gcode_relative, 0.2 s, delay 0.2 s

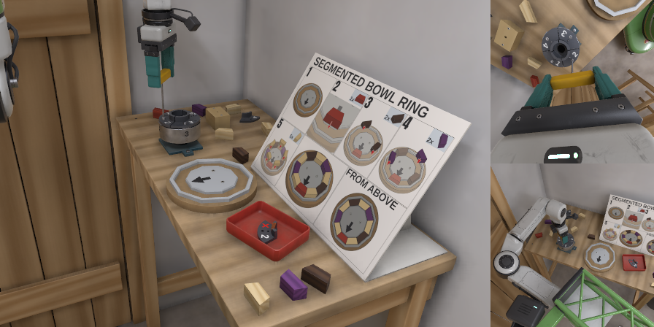R 714 -253 188, 0 0 -100, -95 32 0, 75. Base. Camera -337 -327 527, 87 -11 -48, -11 -99 4

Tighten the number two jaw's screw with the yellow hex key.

G91 G1 X0.0 Y0.0 Z0.1 A-0.1 B0.0 C-23.1 S64.8
